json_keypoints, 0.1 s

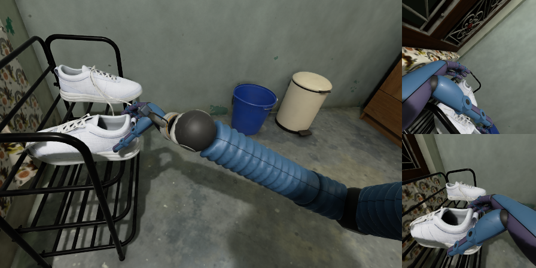R 726 -353 525, 71 40 -58, 55 -83 10, 108, tips 15 -20 141, 23 103 142, 6 103 142, -11 104 138. L 841 -116 728, -12 -99 7, -99 12 3, 116, tips 15 27 139, 23 -111 142, 6 -111 142, -11 -111 137. Camera 366 -54 905, 31 -70 -65, -87 -49 11
{"right": {"points": [640.0, -400.1, 594.4, 690.9, -299.5, 518.4, 760.5, -405.8, 531.8], "thumb": [15.0, -19.6, 141.4], "index": [22.8, 103.2, 142.1], "middle": [5.7, 103.1, 142.2], "ring": [-10.7, 103.9, 137.6]}, "left": {"points": [855.5, 2.9, 719.7, 773.9, -107.9, 730.4, 909.0, -124.1, 726.2], "thumb": [15.1, 26.8, 138.8], "index": [23.1, -110.9, 142.2], "middle": [6.0, -110.8, 142.1], "ring": [-10.5, -111.5, 137.5]}}

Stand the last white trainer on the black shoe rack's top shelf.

{"right": {"points": [632.7, -406.3, 631.3, 683.5, -305.7, 555.1, 753.4, -412.3, 568.7], "thumb": [14.8, -20.3, 141.8], "index": [22.9, 103.5, 142.3], "middle": [5.5, 103.5, 142.4], "ring": [-10.7, 104.2, 137.7]}, "left": {"points": [855.4, 2.9, 719.7, 773.8, -107.9, 730.4, 909.0, -124.1, 726.3]}}
